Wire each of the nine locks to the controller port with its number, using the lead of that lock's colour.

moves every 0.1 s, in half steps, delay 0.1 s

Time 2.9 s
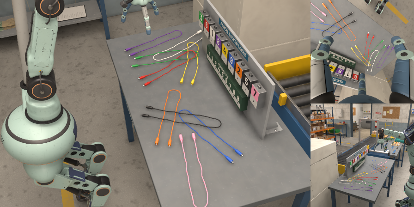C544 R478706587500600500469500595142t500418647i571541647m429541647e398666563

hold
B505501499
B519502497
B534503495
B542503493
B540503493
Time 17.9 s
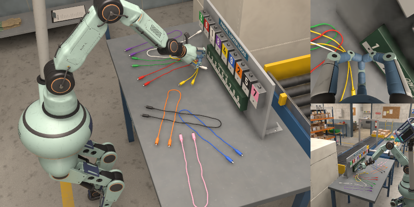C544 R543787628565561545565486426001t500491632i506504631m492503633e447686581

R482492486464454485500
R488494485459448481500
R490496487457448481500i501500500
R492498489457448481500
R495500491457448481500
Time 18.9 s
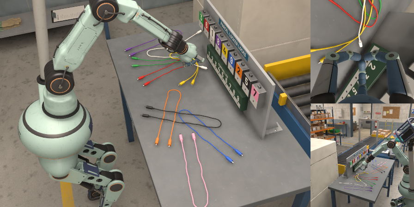C544 R537786622546579541573440533008t500488633i510506633m490506632e443682578

R499504492455448482500
R499504494455448482500
R499504494455450482500
R501504494453450482500
R501506494454450484500
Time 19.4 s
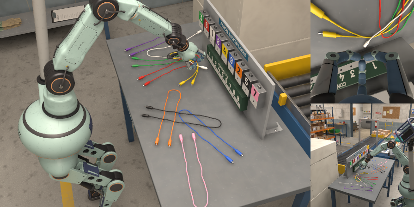C544 R537788619544586526530459586008t500488633i510506633m490506632e443683580

R501508494454448486500
R501506494454448490500
R503506496451450492500
R503508496451452496500
R505508495449450499500
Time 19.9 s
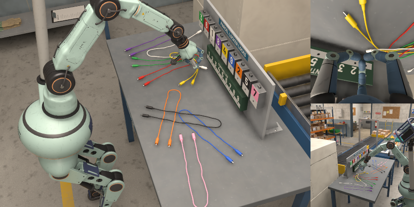C544 R537790617543590507482501598008t500488633i510506633m490506632e444685584

R505508495450452501500
R508510497448452505500
R510510497449454509500
R510512497447454511500
R510514499447456513500
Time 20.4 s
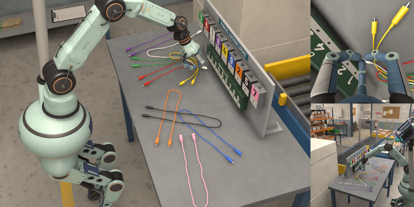C544 R539792615540590482441540570008t500488633i510506633m490506632e449691591

R512516500451460514500
R516516500458464516500
R519516504469476512500
R521518503481486507500
R514512502492494503500
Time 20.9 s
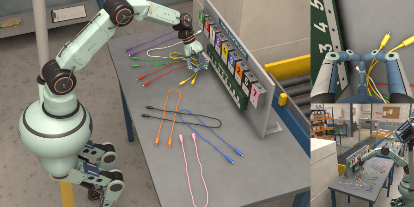C544 R543796615537586464421549536008t500488633i510506633m490506632e454700598

R506506501498498500500
R500500500
hold
hold
hold
R502514498
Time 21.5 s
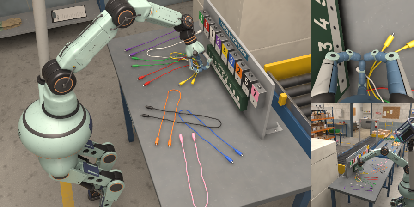C544 R544797615537585463420549534008t500488633i510506633m490506632e455703599

R502528498
R502530498
R502526498
R500518498
R496510499
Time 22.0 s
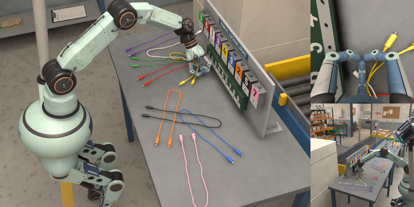C544 R545803614537585463420549534008t500488633i510506633m490506632e457706599

R486504502
R475502507
R467500508
R461500509
R459500509
